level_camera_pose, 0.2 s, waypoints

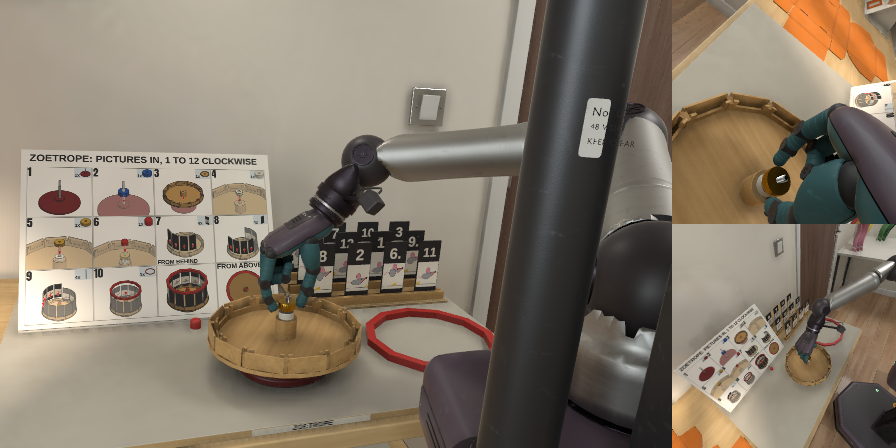R -46 345 824, 0 100 -1, -95 0 -30, 17, tips 11 25 124, 20 68 125, 7 45 69, -10 42 62, -21 41 55. Base. Camera 460, 2 26 97, 100 -8 0
R489586456500600499405500470017t500500500i500500500m500500500r500500500l500500500 B500500500

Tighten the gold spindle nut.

R488586456500600499405500470007t488508499i511493499m500500499
